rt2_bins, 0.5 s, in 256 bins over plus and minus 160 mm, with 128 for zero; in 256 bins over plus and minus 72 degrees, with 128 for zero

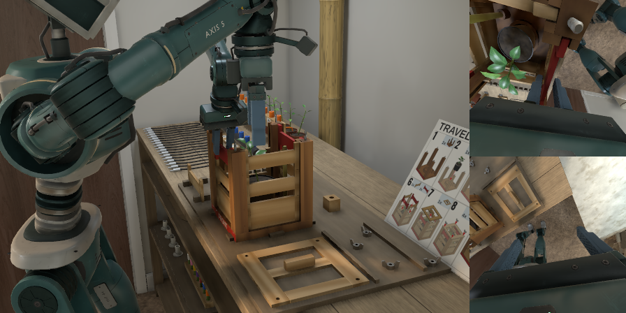R 423 -300 396, -1 0 -100, 0 -100 0, 110. L 361 118 223, -8 25 -96, -95 -30 0, 22. Base. Camera 375 -1131 638, 1 94 -33, 100 -3 -4

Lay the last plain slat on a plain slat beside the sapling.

0 128 128 128 128 128 128 0 115 135 158 128 128 128 203 128 128 128
